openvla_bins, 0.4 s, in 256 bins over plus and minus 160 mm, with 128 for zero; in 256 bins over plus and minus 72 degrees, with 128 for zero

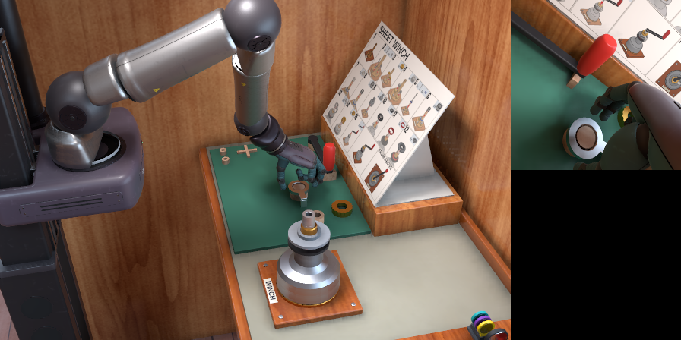R 106 31 1520, 3 82 58, 98 -13 14, 62, tips 15 8 124, 24 85 125, 6 85 125, -10 40 66, -21 39 59. Base. Camera 954, -3 -82 -57

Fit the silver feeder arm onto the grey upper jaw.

128 131 132 128 128 128 166 128 128 128 128 128 128 128 128 128 128 128 128 128 128 128 128 128 128
